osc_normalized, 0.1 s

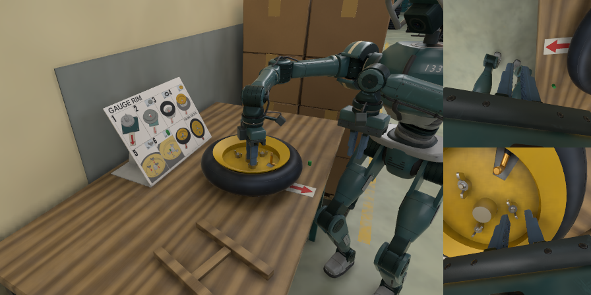R 599 -208 110, 1 0 -100, 40 91 0, 26. L 441 41 184, 0 -1 -100, 15 -99 1, 14. Base. Camera 1141 376 584, -52 -71 -48, -80 60 -2

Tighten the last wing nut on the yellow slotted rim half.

[-0.021, -0.008, 0.001, -0.002, -0.004, 0.068, 0.50, 0.000, 0.000, 0.000, 0.000, 0.000, 0.000, 0.75, 0.000, 0.000, 0.000]
